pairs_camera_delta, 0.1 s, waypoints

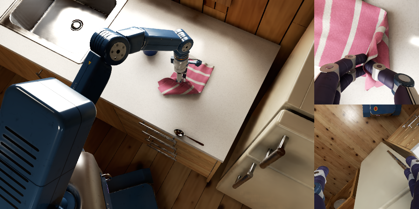R 255 384 893, 6 36 93, -26 -89 37, 126, tips 0 -75 146, 12 74 147, -12 74 147. L 105 -117 1394, 6 52 85, -24 84 -49, 0, tips 0 6 144, 12 -7 146, -12 -7 145. Camera 1316, -6 -36 -93

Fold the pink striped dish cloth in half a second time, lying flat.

R: position x=+0 y=-1 z=-1 rotation rx=+0.0 ry=+0.1 rz=+0.0 | L: position x=+11 y=-22 z=+6 rotation rx=+6.1 ry=+5.1 rz=+8.7 thumb thumb_x=+0 thumb_y=-11 thumb_z=-5 index index_x=+0 index_y=+8 index_z=-4 middle middle_x=+0 middle_y=+9 middle_z=-4
